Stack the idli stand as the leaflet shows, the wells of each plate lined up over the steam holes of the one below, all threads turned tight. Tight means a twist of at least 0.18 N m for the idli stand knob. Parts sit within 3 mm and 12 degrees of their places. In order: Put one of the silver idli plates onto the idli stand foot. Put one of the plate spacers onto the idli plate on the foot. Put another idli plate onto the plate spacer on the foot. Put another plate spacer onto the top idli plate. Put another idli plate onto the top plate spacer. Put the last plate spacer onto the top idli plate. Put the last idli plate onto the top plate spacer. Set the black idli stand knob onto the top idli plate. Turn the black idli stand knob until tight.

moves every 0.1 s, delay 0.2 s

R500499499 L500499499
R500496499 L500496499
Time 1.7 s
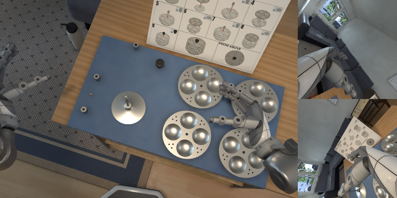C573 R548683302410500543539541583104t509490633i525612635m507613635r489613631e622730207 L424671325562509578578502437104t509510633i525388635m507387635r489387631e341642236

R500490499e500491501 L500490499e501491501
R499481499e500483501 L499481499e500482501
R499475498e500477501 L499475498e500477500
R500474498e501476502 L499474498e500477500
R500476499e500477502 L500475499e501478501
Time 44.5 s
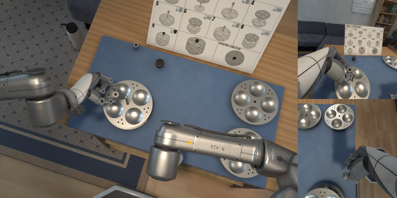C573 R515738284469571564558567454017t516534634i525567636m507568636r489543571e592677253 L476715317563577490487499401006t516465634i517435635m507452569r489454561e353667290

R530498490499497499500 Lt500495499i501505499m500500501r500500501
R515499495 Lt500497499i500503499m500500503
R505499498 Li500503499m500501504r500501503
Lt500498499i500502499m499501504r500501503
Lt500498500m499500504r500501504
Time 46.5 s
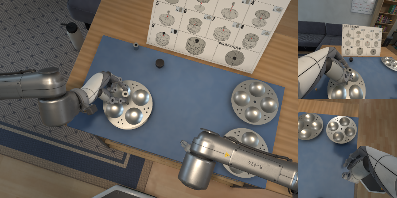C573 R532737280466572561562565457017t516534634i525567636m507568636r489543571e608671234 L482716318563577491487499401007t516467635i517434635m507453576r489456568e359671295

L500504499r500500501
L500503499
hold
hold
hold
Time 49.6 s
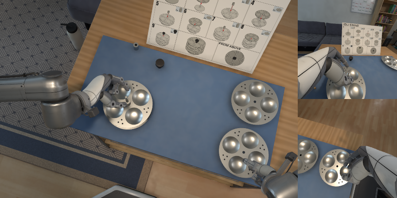C573 R584736264457575551571563468023t515531634i525570636m507570636r489543571e623651178 L483717316563577490486499401021t514475634i517423636m507453579r489456571e360673296

R545503488499495499500 L547501472497514502500e546511523
R528510493500496499500 L546511472497514502500e548515520
R511518497 L545516472497513501500e548516517
R501513500 L545517472497513501500
L544518472497513501500
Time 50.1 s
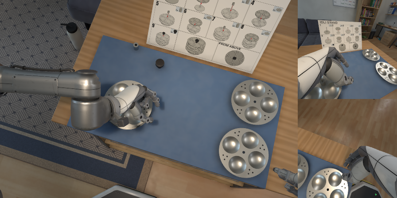C573 R606739259454576546574562473023t515531634i525570636m507570636r489543571e621645166 L507715302555578472463493408021t514475634i517423636m507453580r489456571e381673307

L544517472497513501500
L545517472497513501500
L546518472497513502500
L546518472498513501500
L545518472498513501500
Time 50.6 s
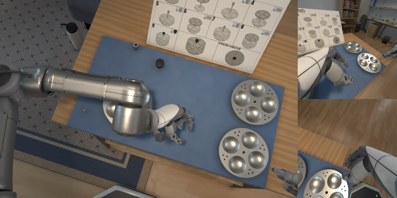C573 R606742259454576546574561473023t515531634i525570636m507570636r489543571e621647167 L531725286543578454441486420021t514475634i517423636m507453580r489456571e408681312

L544518473497513501500
L540520476497512501500
L533523480498509501500
L520524487499505500500
L509523493
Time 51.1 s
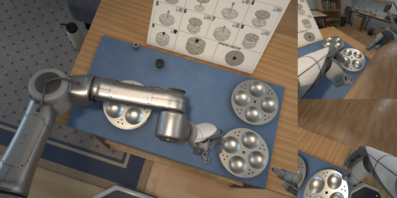C573 R606742259454576546574561473023t515531634i525570636m507570636r489543571e621647167 L555735271527576442425479438021t514475634i517423636m507453580r489456571e435688310

L502514498
L499505500
R499499499
hold
hold
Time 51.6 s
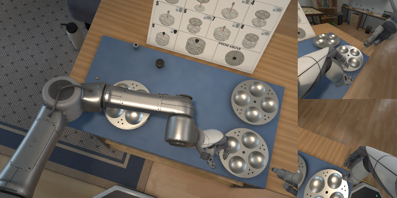C573 R606742259454576546574561473023t515531634i525570636m507570636r489543571e621647167 L559743269526576440423479440021t514475634i517423636m507453580r489456571e442694306

hold
L498499500
R498498500 L497499500
hold
hold
L499499500
